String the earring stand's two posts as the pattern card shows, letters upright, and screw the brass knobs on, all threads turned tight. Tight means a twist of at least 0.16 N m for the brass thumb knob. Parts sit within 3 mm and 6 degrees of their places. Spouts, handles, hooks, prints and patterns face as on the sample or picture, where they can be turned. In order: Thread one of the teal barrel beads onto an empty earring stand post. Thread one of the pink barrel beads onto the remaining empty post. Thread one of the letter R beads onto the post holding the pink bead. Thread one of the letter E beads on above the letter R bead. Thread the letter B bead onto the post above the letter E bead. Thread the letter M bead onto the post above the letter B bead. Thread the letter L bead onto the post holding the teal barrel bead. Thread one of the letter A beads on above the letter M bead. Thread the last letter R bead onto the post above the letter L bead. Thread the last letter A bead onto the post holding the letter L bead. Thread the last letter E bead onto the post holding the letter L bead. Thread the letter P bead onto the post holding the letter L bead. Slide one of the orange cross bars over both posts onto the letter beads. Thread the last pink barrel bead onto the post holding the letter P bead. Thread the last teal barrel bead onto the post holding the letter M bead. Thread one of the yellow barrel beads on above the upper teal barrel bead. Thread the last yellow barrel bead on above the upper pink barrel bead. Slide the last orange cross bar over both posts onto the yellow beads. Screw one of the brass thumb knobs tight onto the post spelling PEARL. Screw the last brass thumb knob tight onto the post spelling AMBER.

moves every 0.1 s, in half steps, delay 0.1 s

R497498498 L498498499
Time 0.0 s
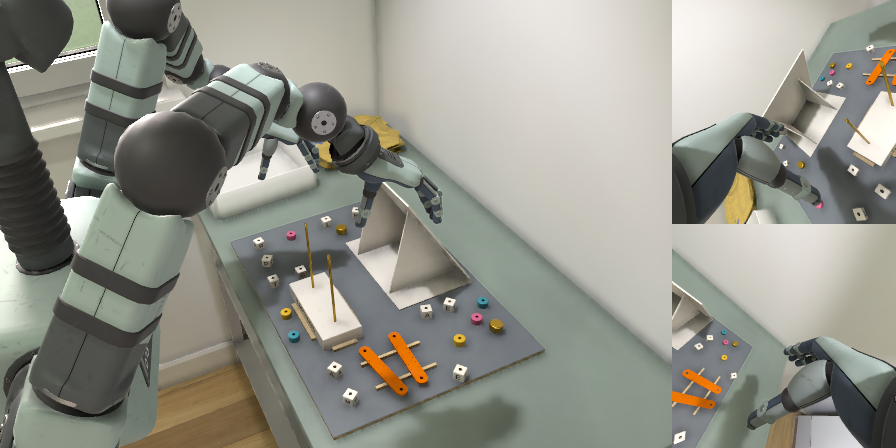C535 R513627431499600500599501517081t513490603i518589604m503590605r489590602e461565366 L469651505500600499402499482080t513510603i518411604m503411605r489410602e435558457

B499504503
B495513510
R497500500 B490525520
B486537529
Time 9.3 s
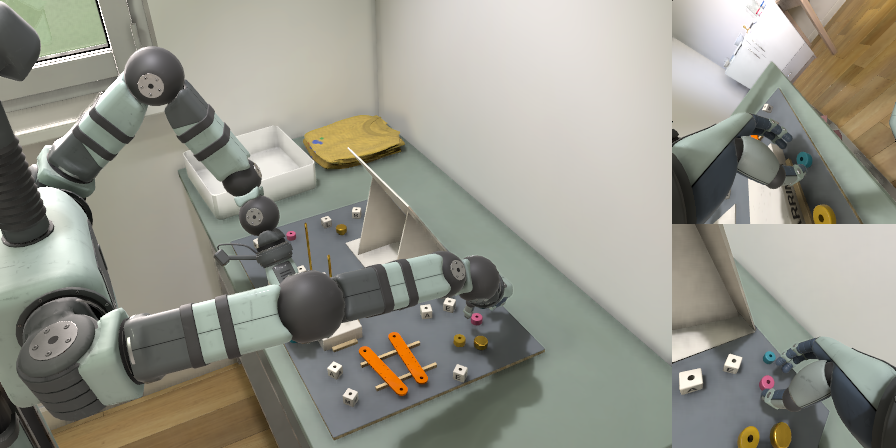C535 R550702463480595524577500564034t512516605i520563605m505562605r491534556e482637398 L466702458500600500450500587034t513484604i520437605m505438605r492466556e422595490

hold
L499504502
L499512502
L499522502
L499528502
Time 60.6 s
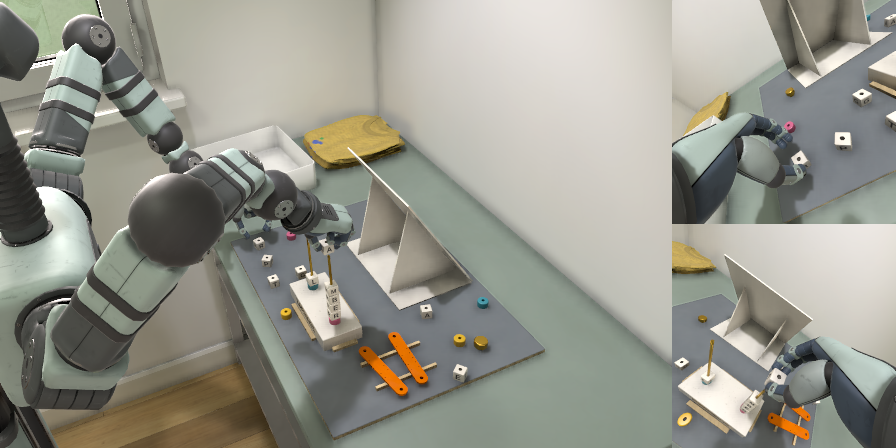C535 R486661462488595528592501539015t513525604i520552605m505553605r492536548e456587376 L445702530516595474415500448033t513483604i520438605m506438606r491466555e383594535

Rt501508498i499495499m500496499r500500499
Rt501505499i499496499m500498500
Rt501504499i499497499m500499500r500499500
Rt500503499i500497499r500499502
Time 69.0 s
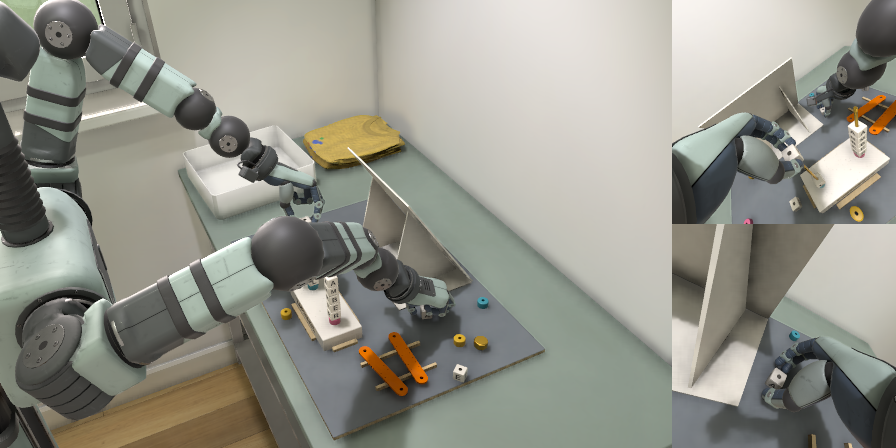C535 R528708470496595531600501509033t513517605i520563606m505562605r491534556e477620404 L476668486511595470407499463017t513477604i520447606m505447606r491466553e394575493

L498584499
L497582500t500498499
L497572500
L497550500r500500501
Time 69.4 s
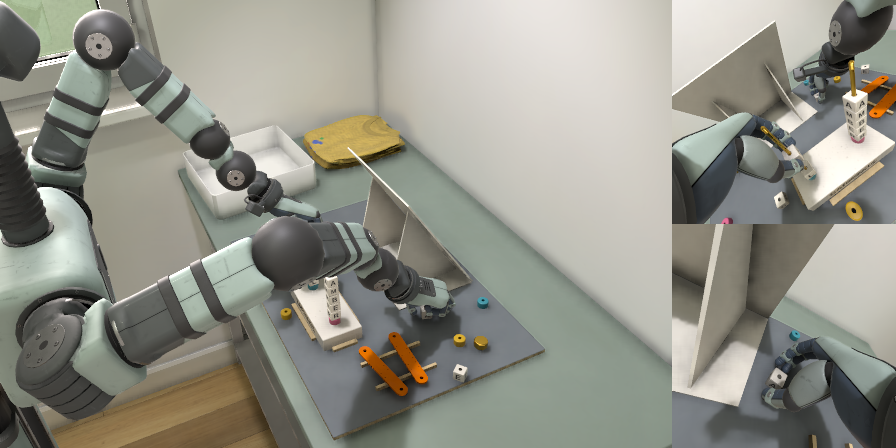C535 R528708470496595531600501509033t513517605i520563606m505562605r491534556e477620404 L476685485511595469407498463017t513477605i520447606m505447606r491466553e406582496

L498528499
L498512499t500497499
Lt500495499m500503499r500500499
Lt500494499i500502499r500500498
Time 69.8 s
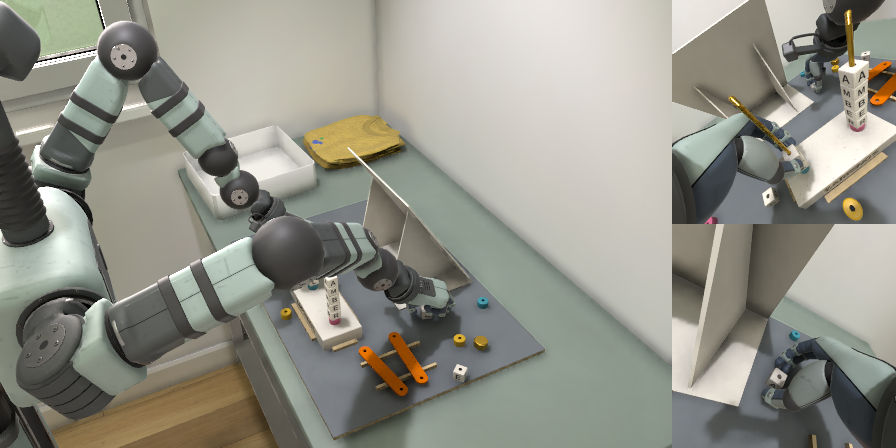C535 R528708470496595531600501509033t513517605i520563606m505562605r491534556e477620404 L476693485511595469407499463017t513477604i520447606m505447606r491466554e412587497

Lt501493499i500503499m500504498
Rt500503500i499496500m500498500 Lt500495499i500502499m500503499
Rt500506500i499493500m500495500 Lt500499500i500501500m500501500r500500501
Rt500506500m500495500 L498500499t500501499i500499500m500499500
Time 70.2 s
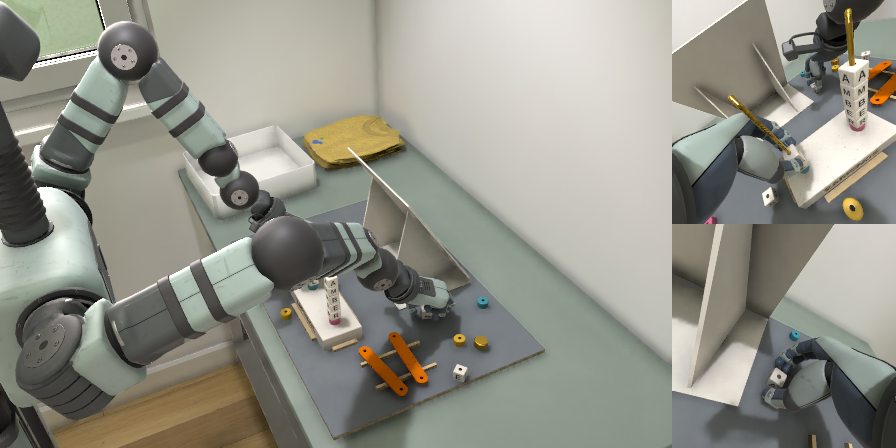C535 R528708470496595531600501509032t513517605i520562606m505562605r491534556e477620404 L476693486511595470407499463015t513476604i520447605m505448605r491466552e412587497

Rt500505500i500494500m500495500 Lt500501500m500499500
Rt500501500i500497500m500499500 Lt500501500i500498500m500499500
Rt501511497i500493498m500495498r500500499 Lt500501500m500498500
Rt500501500i500499500m500498500r501500500 Lt500503500i500497500m500497500
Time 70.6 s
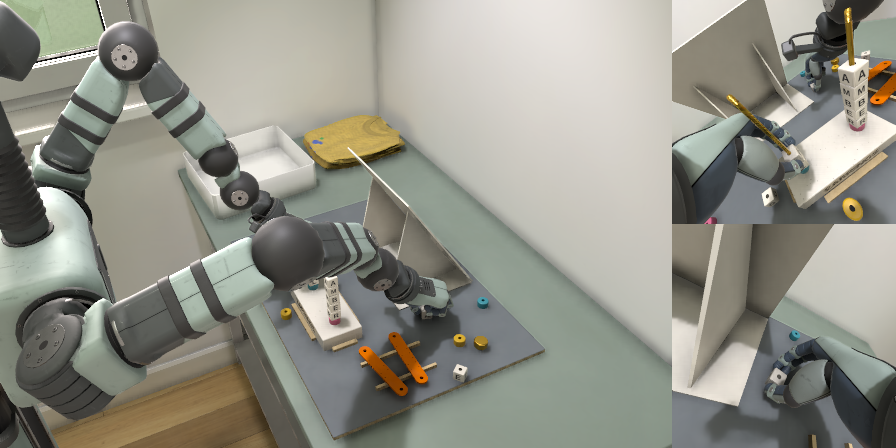C535 R528708470496595531600501509020t513523605i520554606m505556605r491534556e477620404 L476693485511595470407499463019t512478604i520446605m505446606r491466553e412587497

Rt500502499i500497499 Lt500507500i500492500m500492500r500500501
R498496499t501511497i499492498m500495499r500500499 L497498500t500506500
R496488499t502520493i498488496m500491496r500500497 L495498506500502500500t500503500r500500502
R493476500i498490496 L491498516500506500500
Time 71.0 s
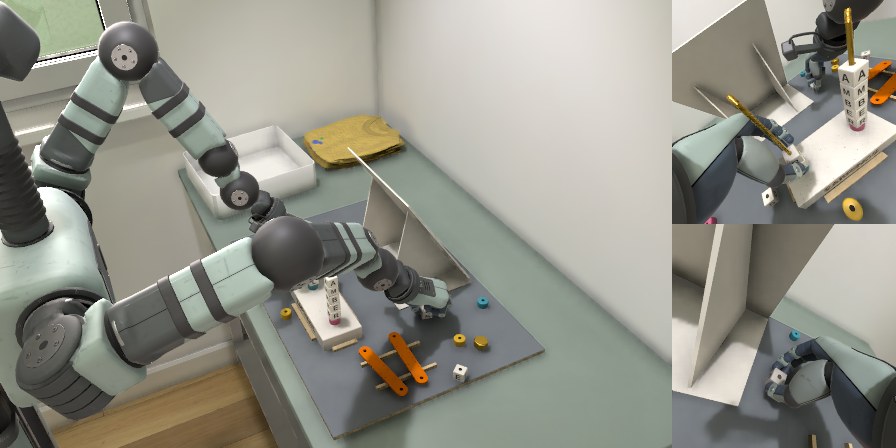C535 R528708470496595531600501509016t513525604i520552605m505554605r492534555e477620404 L476693485511595470407499463031t512483604i520439605m505439606r491466554e412587497

R482458504t502516495i499490497m499493497r500500498 L484500528500514500500
R468440509t502514496i499492498m499495498r500500498 L476500542501520498500
R452430514500498500500t501512496i499493498r500500498 L466498552501526498500
R440428517500496500500t501509497i499494498m500497499r500500498 L455498556500530500500
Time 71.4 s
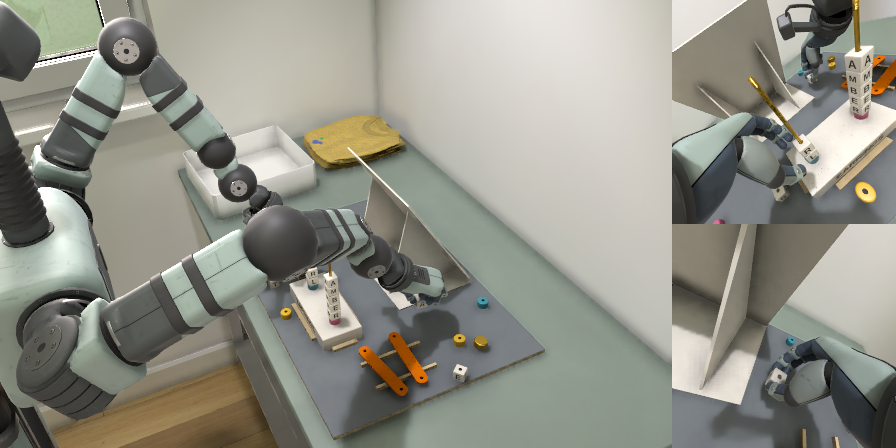C535 R525700471496595531600501509014t513525604i520552605m505553605r492534552e474614403 L473693491508595469404499472033t512484604i520438605m505438606r491466555e409587505

R433428520500492500500t501507498i499495498m500498499r500500498 L450502557500532500500
R429430522500490500500t501505499i500496499m500499500r500500498e472456494 L446504555501534498500
R429432522500490500500t501506499r500501498 L446510552503534500500
R429434522500488500500t501509498i499495499m500497499 L446518549502532501500
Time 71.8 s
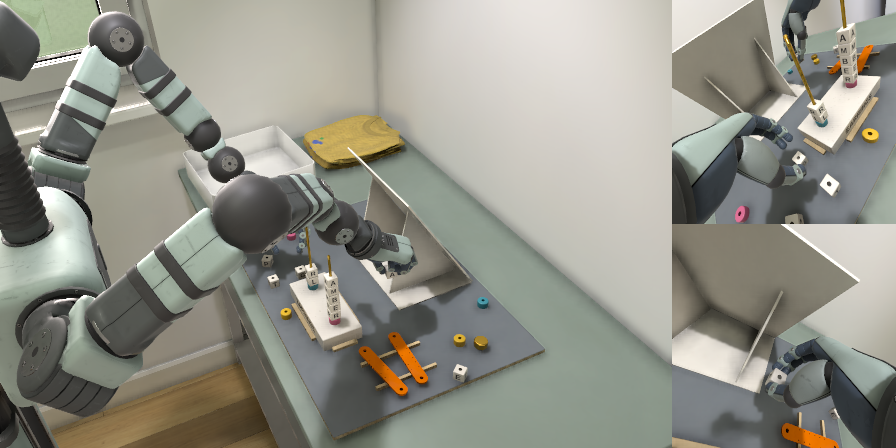C535 R511684475495595531599500514016t513525604i520552605m505554605r492534549e468602401 L462694503501595468400500495033t512484604i520438605m505438606r491466555e400590521

R427436520499486502500r500501499 L454524541500528500500
R426438522499484502500t501507499r500501499 L466528529501524498500
R426440522500482500500t501505499i499495499m500498499 L478526519503516500500
R424442521500482500500t501504499i500496499r500500501 L487518508502510501500
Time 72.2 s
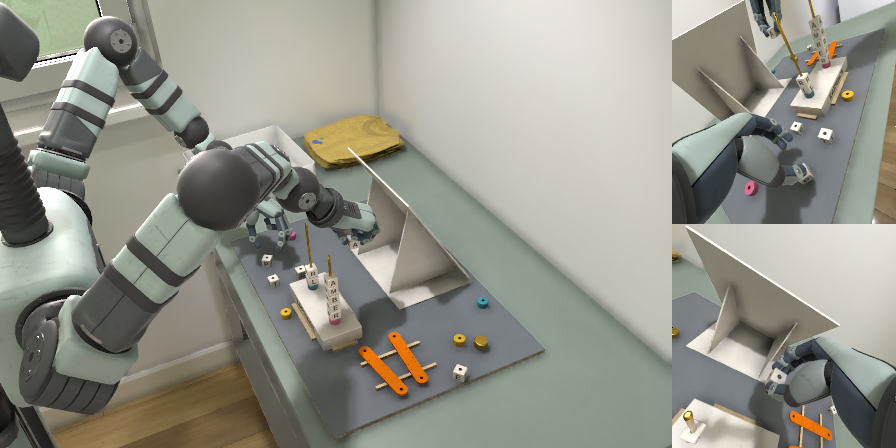C535 R495670480492595530597501524015t513525604i520552606m505554605r492536548e460592399 L452699513495595469401500517033t512484604i520438605m505438606r491466555e394595531

R429454522500482500500t501503499i500497499m500499500r500499502 L494508501
R438470519500484500500r500499503
R456486515500490500500t501503499i500498499m501500500r500499503
R473500510502494501500t501502500
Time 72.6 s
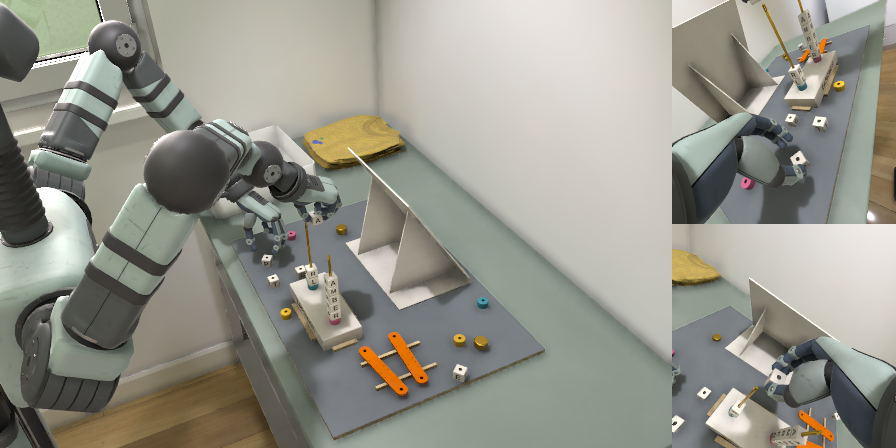C535 R479661484489595528593500537016t513524604i520552606m505554605r492535549e453586399 L451701514493595470402500521033t512484604i520438605m505438606r491466555e395597532

R488504503t501504499r500500502
R497502498500498500500t501507498i499496499m499498499
Rt501508498r500500499
Rt501508498i499495499m499497499r500500498
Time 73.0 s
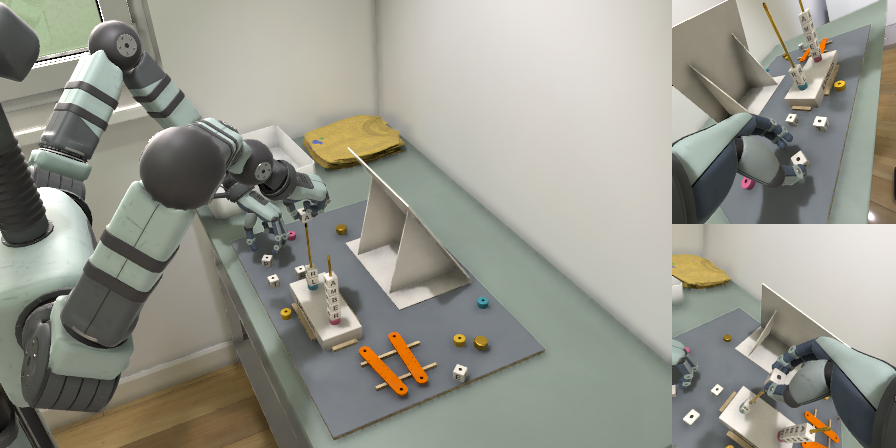C535 R476661486488595528592500539016t513524604i520552605m506554605r492535552e453586400 L451702514493595470402500521033t512484604i520438605m505438606r491466555e395597532

Rt501510498i499494498m500496499
Rr500500498
Rt501509498r500500498
Rt501507498i499495499m500498499
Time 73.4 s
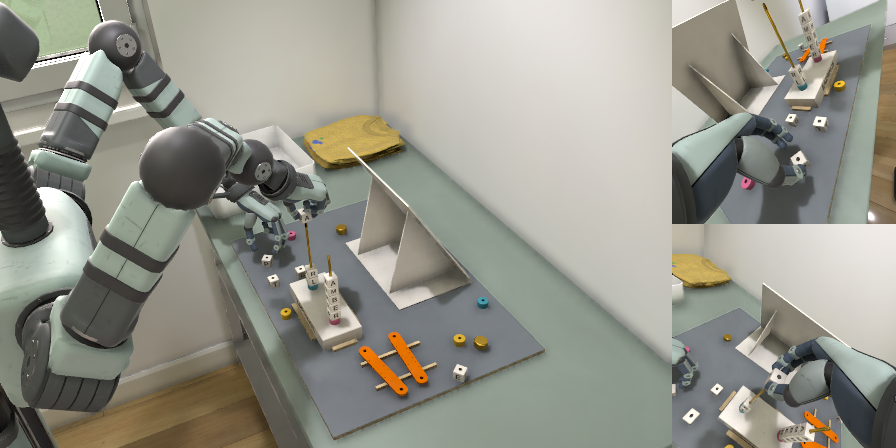C535 R476661486488595528592500539015t513525604i520552605m505553605r492535550e453586400 L451701514493595470402500521033t512484604i520438605m505438606r491466555e395597532

Rt501505499i499496499m500499499r500501499
Rt500504499i499497499r500501500
Rt500503499m500499500r500500501 L500498497
Rt500502499r500499503
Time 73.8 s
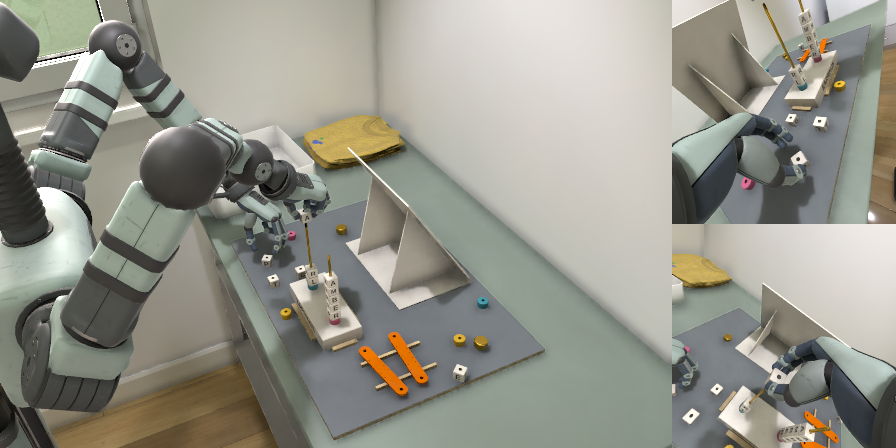C535 R476661486488595528592500539016t513524604i520552606m505554605r492535548e453586400 L451701514493595470402500521033t512484604i520438605m505438606r491466555e395597532

Rt501504499
Rt501507498i500496499m500498499 L500498497
Rt502511498i500495499m500497499r500501499
Rr500500498
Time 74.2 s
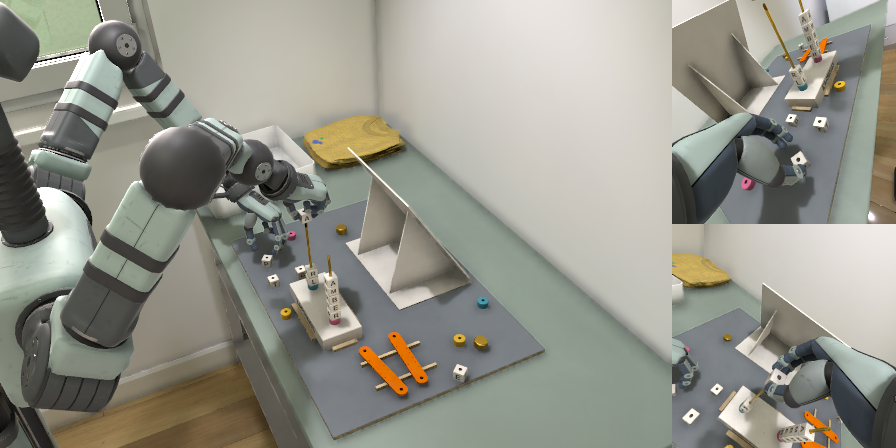C535 R476661486488595528592501539016t513524604i520552605m505554605r492534551e453586400 L451701514493595470402500521033t512484604i520438605m505438606r491466555e395597532

R500500497500502500500t501511497i499494498m500496498r500500498
R500502497498506499500t501507498i499494498m500497499r500500498
R498504499497508498500t500505499i499495499m499498499
R498502499494508498500t500504499i499497499m499499500r500501500
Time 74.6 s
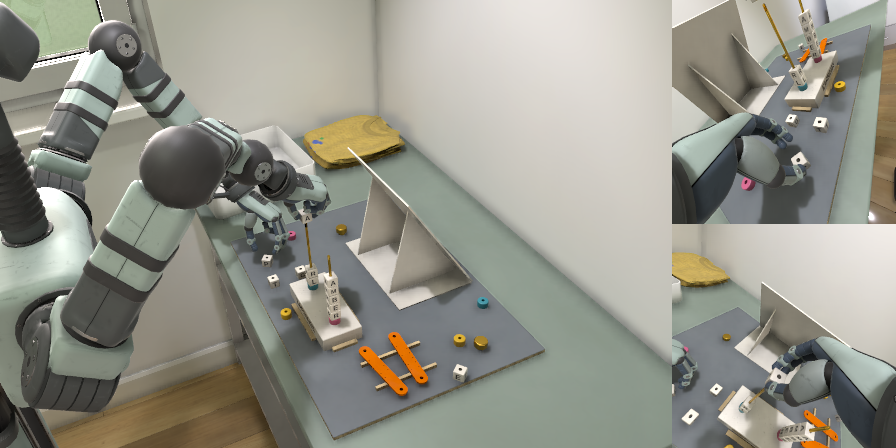C535 R476661486488595527593501538015t513525604i520552605m506553605r492535549e452586401 L451701514493595470402500521033t512484604i520438605m505438606r491466555e395597532

R498504499t500503499r500500501
R500506497498502499500t501503499m501500500r500500502
R500510497i500498500r500499503
R500512497t501504499
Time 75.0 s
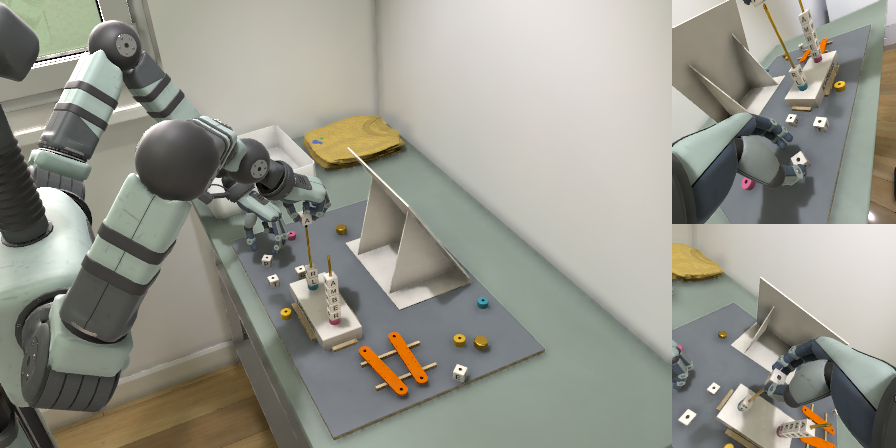C535 R476663486490596525594501534016t513524604i520552605m505554605r492535549e451586404 L451701514493595470402500521033t512484604i520438605m505438606r491466555e395597532

R500522497t501507499i500496499m499498499r500500501
R498538496t501506499m499498499r500500499
R498556499t501505499
R498570499t501504499i499497499m500499500e530534527
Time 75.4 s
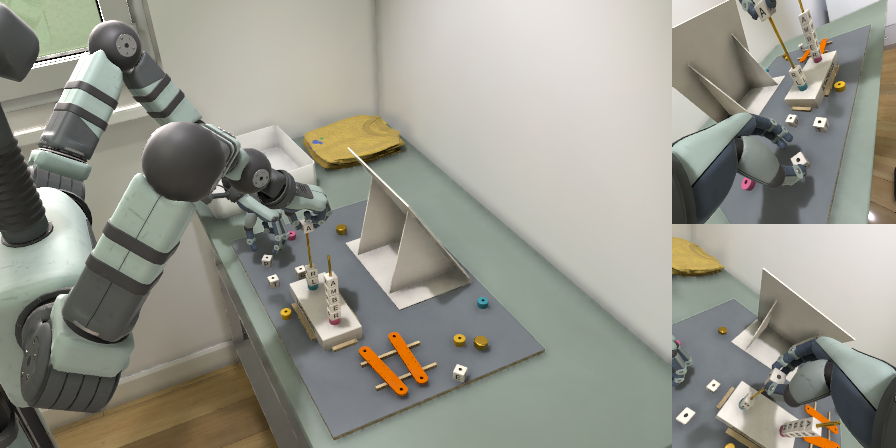C535 R476668486491596525594500534016t513524604i520552606m505554605r492535551e452587406 L451701514493595470402500521033t512484604i520438605m505438606r491466555e395597532

R500572497t500503499r500500501
R500566497t500502499i499498499
R497550498t500502500r500500502
R498532496t501505499i500497499
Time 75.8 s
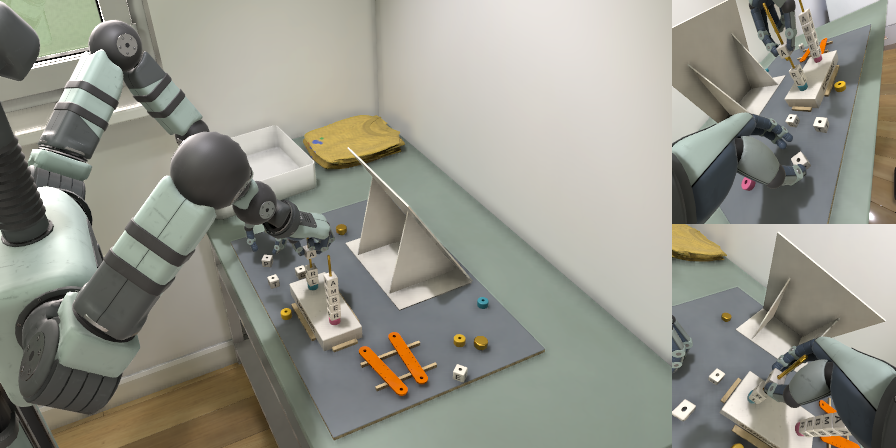C535 R476683486490596525594501534017t513524604i520552606m505554605r492534551e457594412 L451701514493595470402500521033t512484604i520438605m505438606r491466555e395597532

R500516497t501509498i500496499m500498499r499500500
Rt501510498m500497499r500500498
Rt501507498
Rt501506499m500498499r500500498
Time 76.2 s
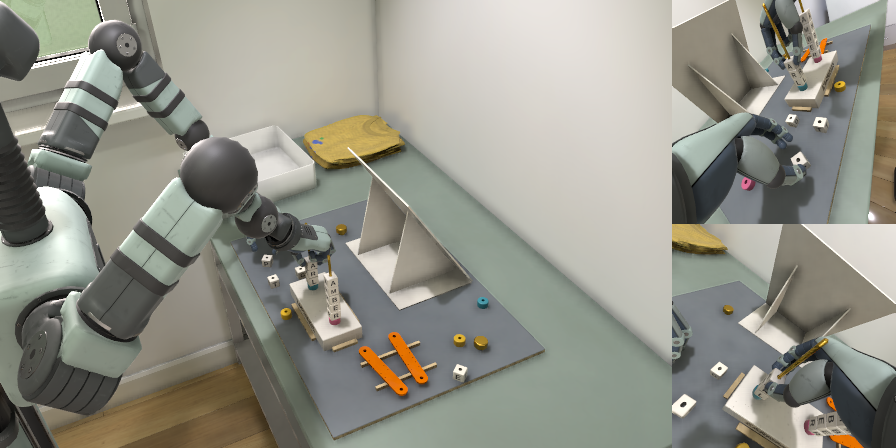C535 R476688486490596525594500534016t513525604i520552605m505554605r491534552e459597414 L451701514493595470402500521033t512484604i520438605m505438606r491466555e395597532

Rt501504499m500499499r500501499
Rt500502500i500498500m500499500
Rt500501500i500501500m500500501r500500501
R500500497t500500499m500501500
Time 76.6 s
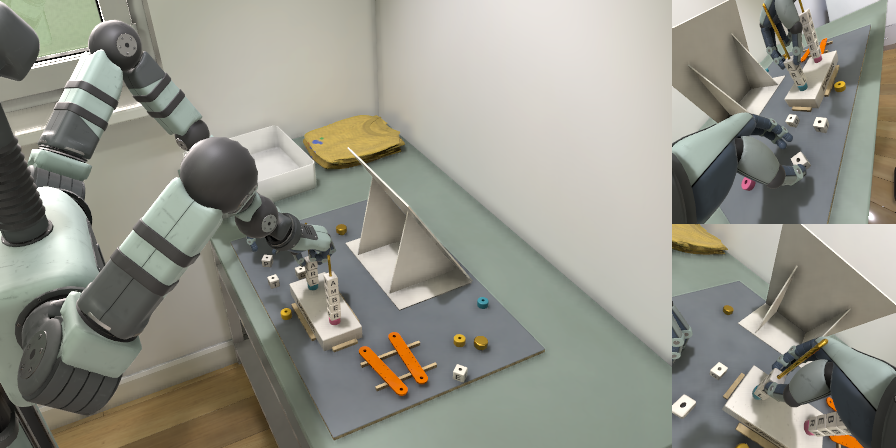C535 R476688486490596525594500534016t513524605i520552606m505554605r492535550e459597414 L451701514493595470402500521033t512484604i520438605m505438606r491466555e395597532

Rt500500499i500501500
Rt500499500i500501500m500501500
Rt500499500i500502500m500502500
Rt500495500i500505500m500505500
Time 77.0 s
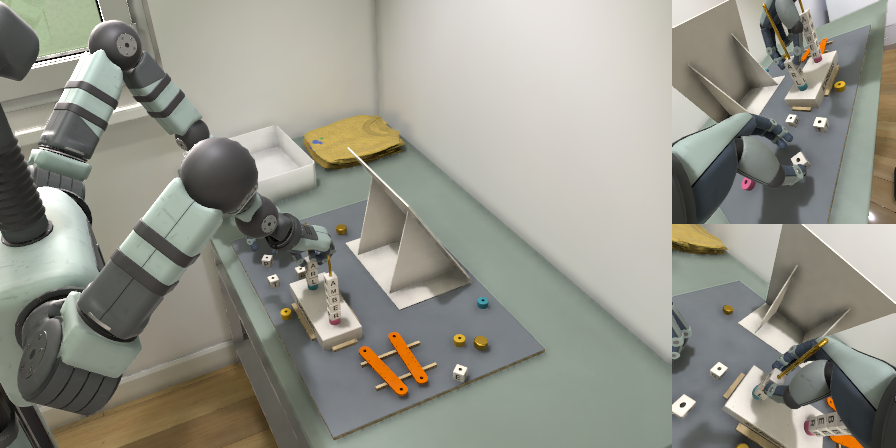C535 R476688486490596525594500534019t513523604i520553606m505555605r492535551e459597414 L451701514493595470402500521033t512484604i520438605m505438606r491466555e395597532

Rt500493500i500508500m500507500r500499502
R499496494t500495500r500499503
R504488488502496501500r500499503
R518478479502488501500r500500503
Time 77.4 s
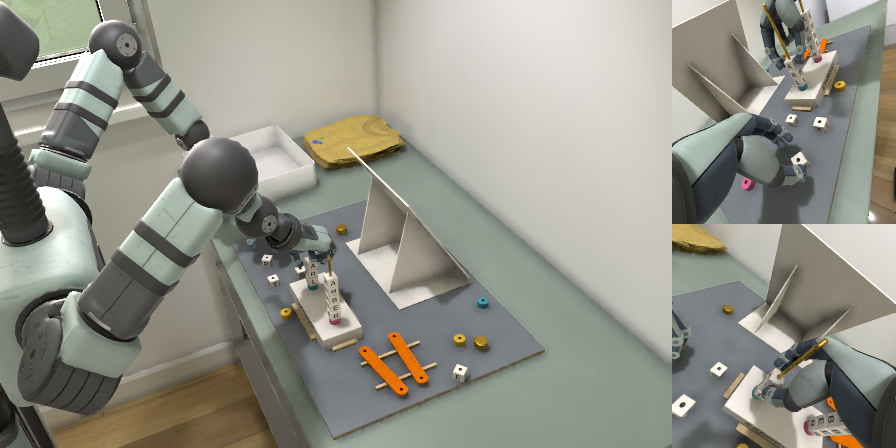C535 R476688486491596525594500534031t513517604i520561606m505561605r492534553e459597413 L451701514493595470402500521033t512484604i520438605m505438606r491466555e395597532

R538468469500482500500
R559468462502478501500
R580476457503476500500
R586490452502476501500
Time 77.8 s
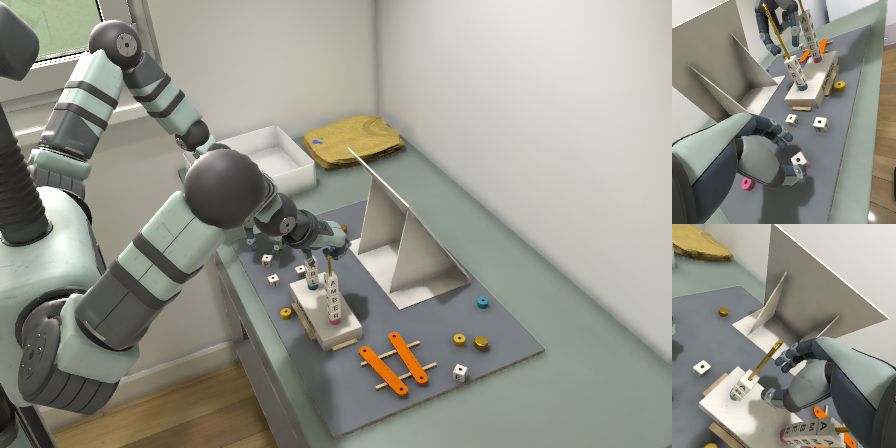C535 R484682480487596524589501545033t513516604i520562606m505562605r492534555e463595400 L451701514493595470402500521033t512484604i520438605m505438606r491466555e395597532

R587502448502478501500
R582512441500478500500
R576516435501478498500
R570520430503478500500e525544444
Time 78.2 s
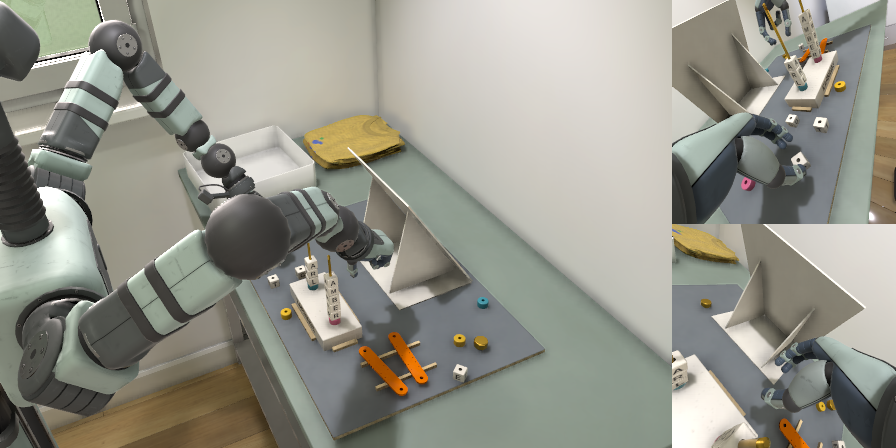C535 R503683469482596522580501560033t513516604i520562606m505562605r492534555e470601385 L451701514493595470402500521033t512484604i520438605m505438606r491466555e395597532

R568524426502478501500e523546452
R565528426500478500500
R564530428500478500500
R561534428502478501500
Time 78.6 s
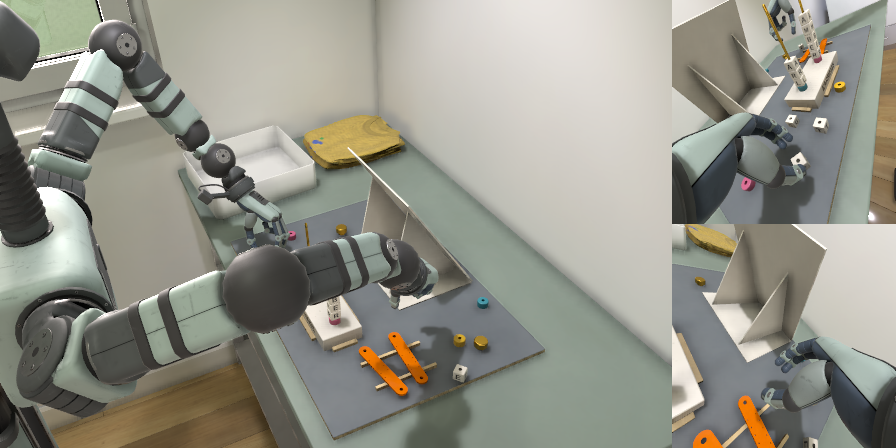C535 R519688454478595520569501573033t513516604i520562606m505562605r492534555e475610374 L451701514493595470402500521033t512484604i520438605m505438606r491466555e395597532

R557538428502478501500
R552540431500480500500
R546536442500482500500
R535530456500486500500
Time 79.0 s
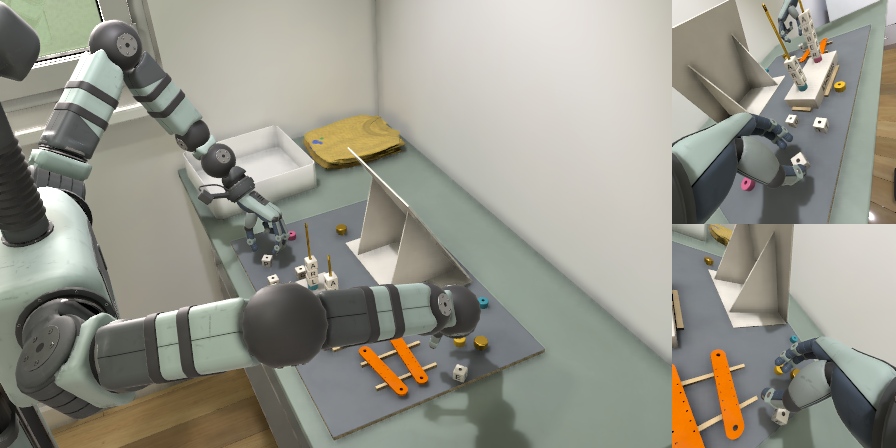C535 R532696439474595517556501583033t513516604i520562606m505562605r492534555e478620372 L451701514493595470402500521033t512484604i520438605m505438606r491466555e395597532

R522520471500492500500
R509510484500496500500
hold
hold
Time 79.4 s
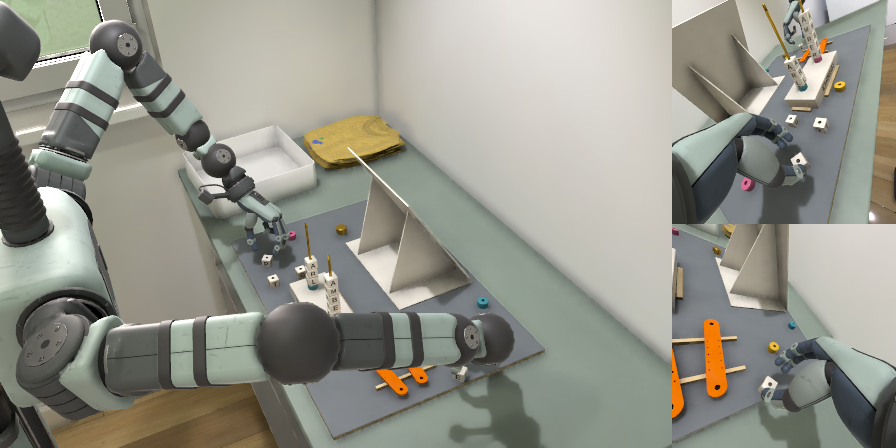C535 R538701432472595515550501587033t513516604i520562606m505562605r492534555e481627373 L451701514493595470402500521033t512484604i520438605m505438606r491466555e395597532

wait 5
R497498500
hold
R497498500
hold
hold
R497504500
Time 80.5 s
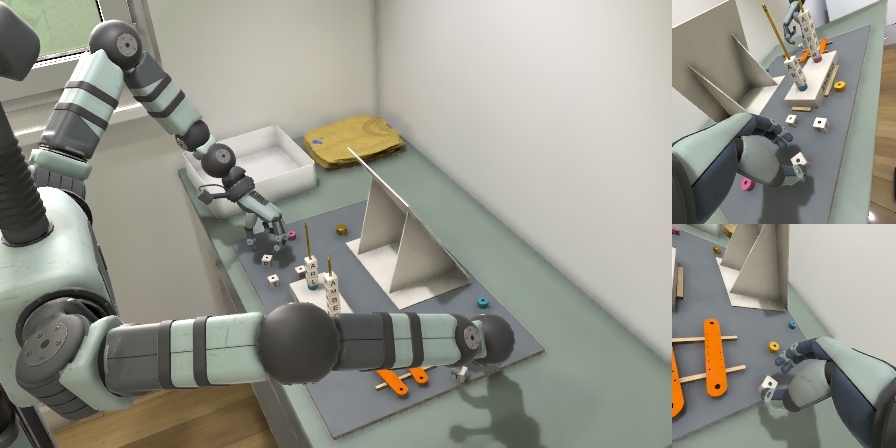C535 R538701432472595515550501587033t513516604i520562606m505562605r492534555e481627373 L451701514493595470402500521033t512484604i520438605m505438606r491466555e395597532

R497512500
R497522500
R497526500501498498500
R498524499
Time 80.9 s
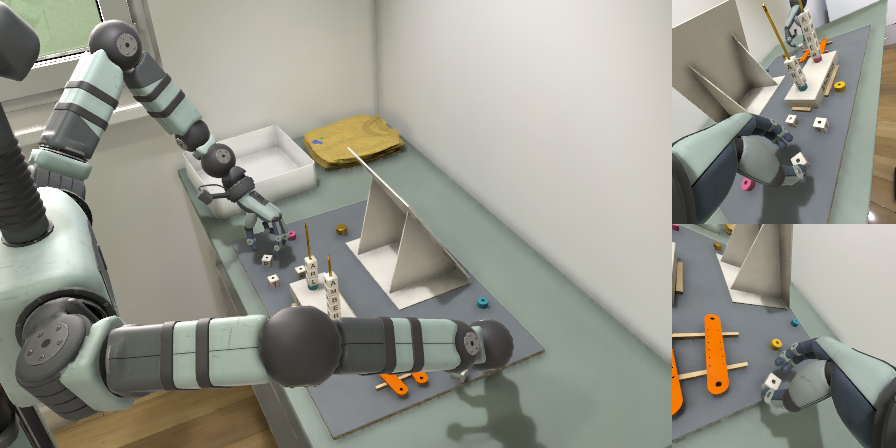C535 R538705432472595515549501587033t513516604i520562606m505562605r492534555e481629373 L451701514493595470402500521033t512484604i520438605m505438606r491466555e395597532

R498516499
R497506500
hold
hold
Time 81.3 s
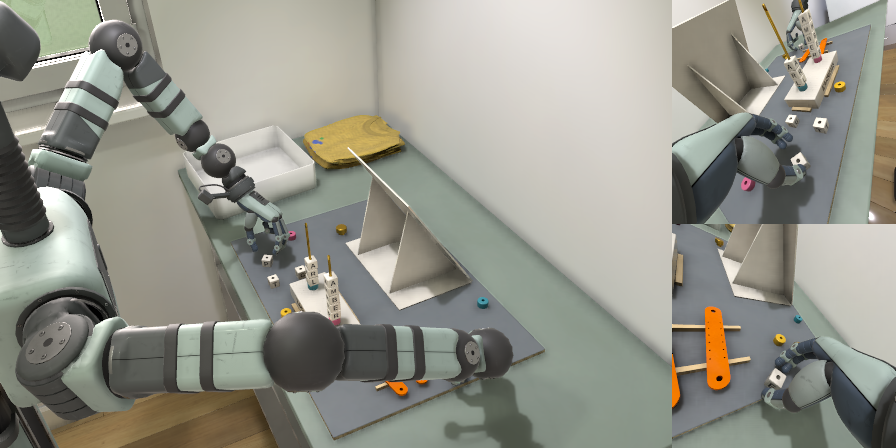C535 R538708432472595515549500587033t513516604i520562606m505562605r492534555e482632374 L451701514493595470402500521033t512484604i520438605m505438606r491466555e395597532

hold
Rt500503500i499495500m500497500
Rt500505500i499494500m500495500
Ri500493500m500495500
Rt500504500m500495500
Rt500504500m500495500
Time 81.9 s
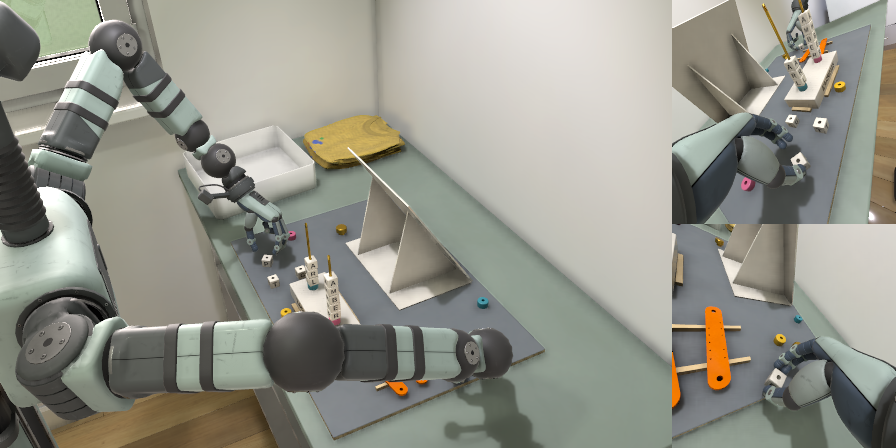C535 R538708432472595515549500587024t513520604i520556606m505558605r492534555e482632374 L451701514493595470402500521033t512484604i520438605m505438606r491466555e395597532

Rm500497500
Rt500503499i499497499
Rt501513496i499490497m500494497r500500498
Rt502522492i498486495m499489495
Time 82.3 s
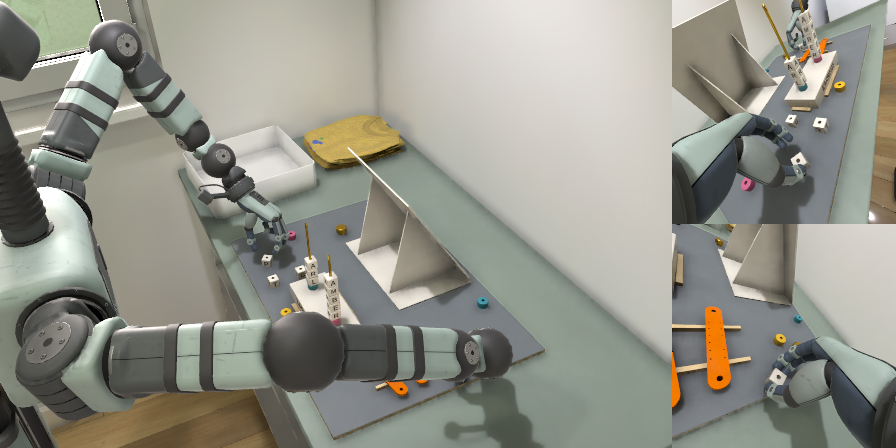C535 R538708432473595515549500587018t513524604i520554606m505554605r492534555e482632374 L451701514493595470402500521033t512484604i520438605m505438606r491466555e395597532

Rt502522492r500500497
R497492500500502500500t502520493m499491497
R494480501500504500500t502518494i498490497m500493497r500500498
R486462509500508500500t502515495i498491497r500500498
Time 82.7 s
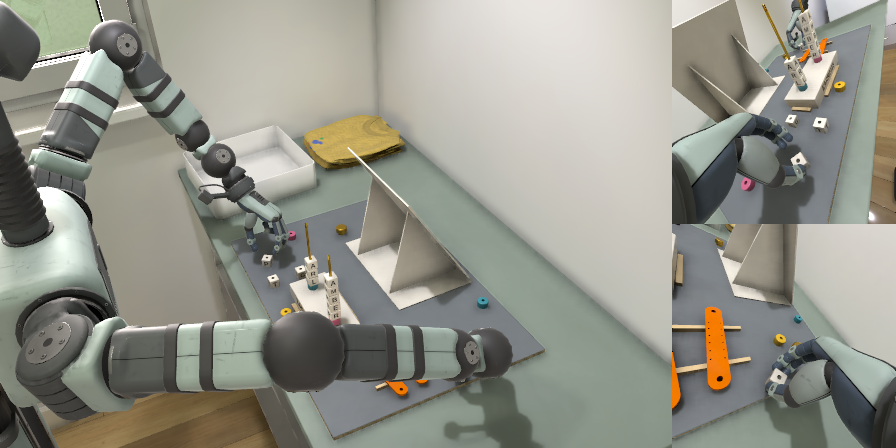C535 R538708432473595516549500587014t513525604i520551605m505552604r492534552e482631374 L451701514493595470402500521033t512484604i520438605m505438606r491466555e395597532

R470444523500514500500t501512496i499493498m500495498r500500498
R454432538500518500500t501509498i500494499m500497499r500500498
R440430550500520500500t501506499i500496499m500498500r500500498e475438484
R432432557500520500500t501505499m500499500r500501498
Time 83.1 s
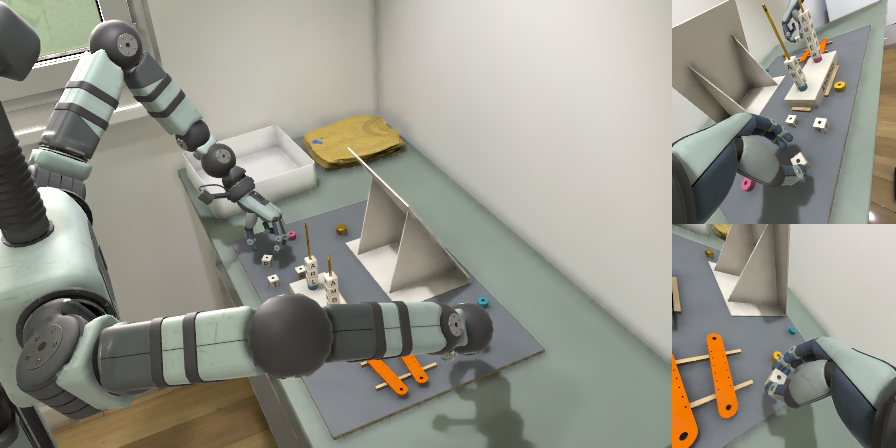C535 R532697437474595518557500582015t513525604i520552605m505552605r492534550e478620370 L451701514493595470402500521033t512484604i520438605m505438606r491466555e395597532

R428436559500520500500t501504499i499497499
R429440562499520502500t501503499i499498499m500500499r500501500
R428442563499520502500t500502500r500500502 L498500499
R426444562500520500500i500498500
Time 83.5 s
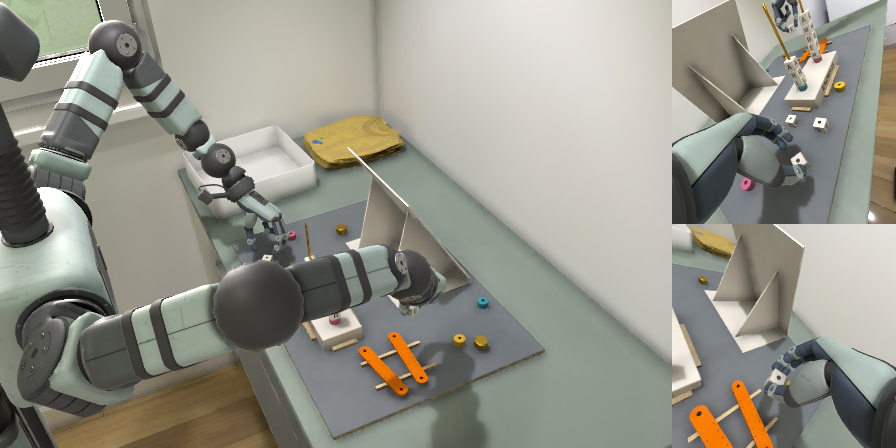C535 R517683450477595521569501572016t513524604i520552605m505553605r492535548e472607369 L451701514493595470402500521033t512484604i520438605m505438606r491466555e395597532

R425446564500520500500t501507498i500497499m500498499r500500502
R425448564500520500500t502511497i499495499m500496499r500501500
R425448564500520500500t501509498m500497500r500501498
R425452564500520500500i499494498m500496499
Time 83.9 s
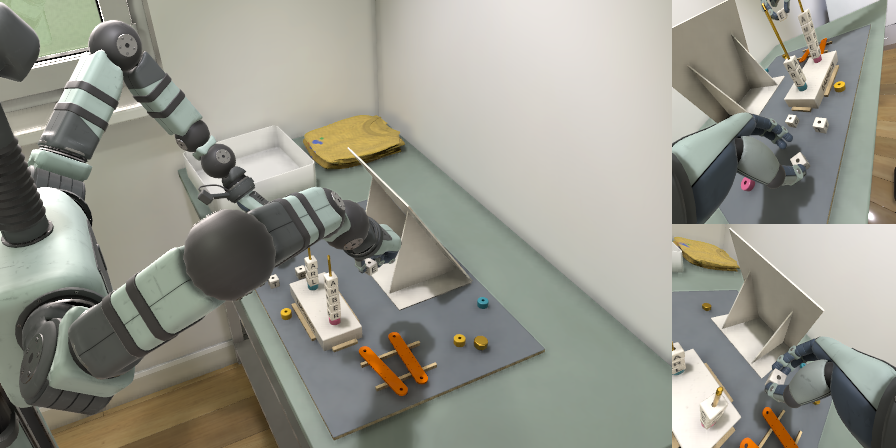C535 R501672464481595524580501560015t513525604i520552605m505553604r492535550e466596377 L451701514493595470402500521033t512484604i520438605m505438606r491466555e395597532

R424454565500520500500r500501498
R425460564500520500500t501505499i500495499m499498499r500500499e461468568
R430472560502520501500t501504499i500497500
R444486548502516501500t501503499i500498499m500499500r500499501
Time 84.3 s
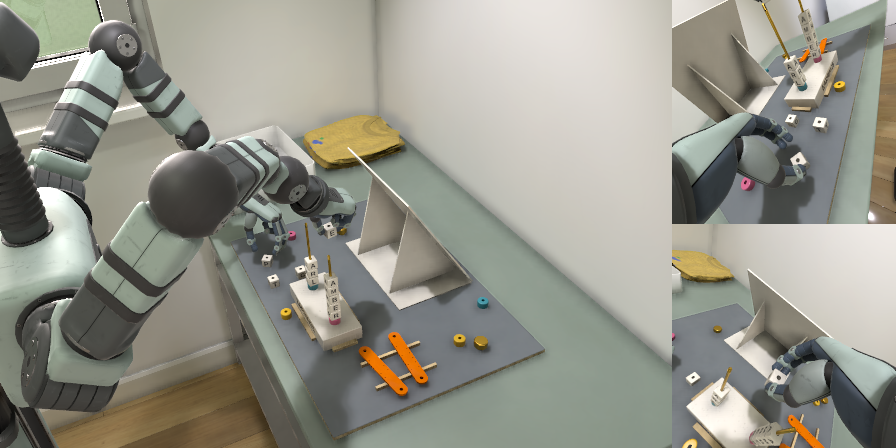C535 R485662478485595526588500548015t513524604i520551605m505553605r492536548e456587391 L451701514493595470402500521033t512484604i520438605m505438606r491466555e395597532

R463498530500510500500t501502499i499498499m501500500r500499502
R480504513500506500500r500499503
R493502502t500504499r500499503
R498500499t501508498i500496499m499498499r500500501
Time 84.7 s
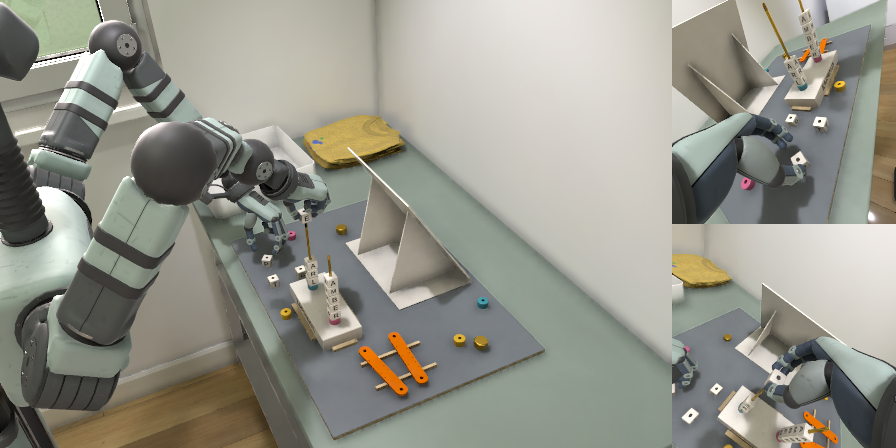C535 R476661486488595528592500539017t513523604i520552605m506553605r492535550e451584400 L451702514493595470402500521033t512484604i520438605m505438606r491466555e395597532

Rt501510498i499495499m499496499r500501499
Rt501510498r500500498
Ri499494498r500500498
Rt501507498m500497499r500501498
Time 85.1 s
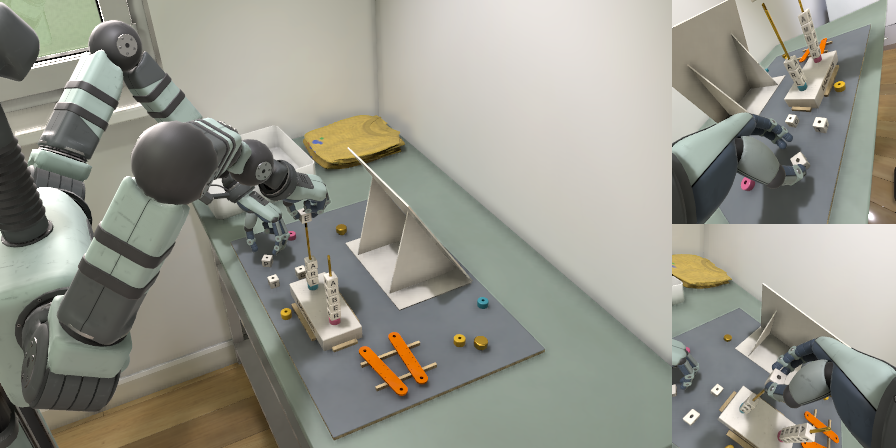C535 R476661486488595528592501539015t513525604i520552606m505553605r492535550e451584400 L451702514493595470402500521033t512484604i520438605m505438606r491466555e395597532

Rt501505499i500495499m500498499
Rt500504499i500497499m500499499
Rt500503500r500499501
Rt500502499i499498499m500499500r500499502
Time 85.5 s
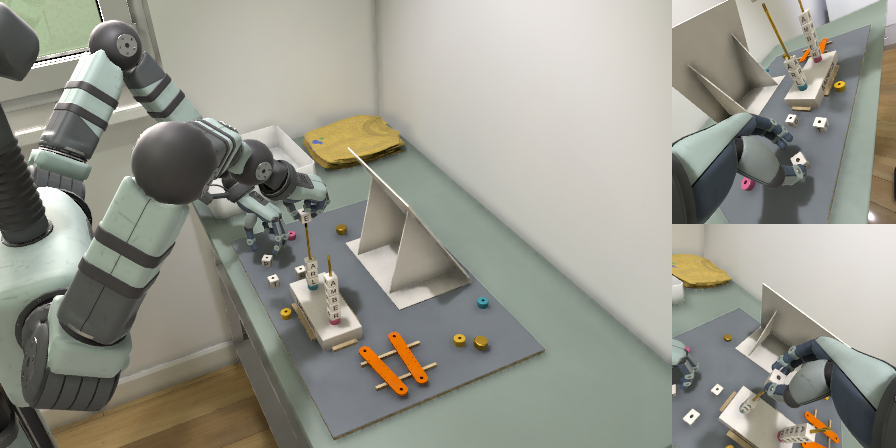C535 R476661486487595528592501539016t513524604i520552606m505553605r492536548e451584400 L451702514493595470402500521033t512484604i520438605m505438606r491466555e395597532

R499500494m500500501r500499503
Rr500499503
R501498496t501505499m500499499
Rt501508498i500496499m500497498r500500499
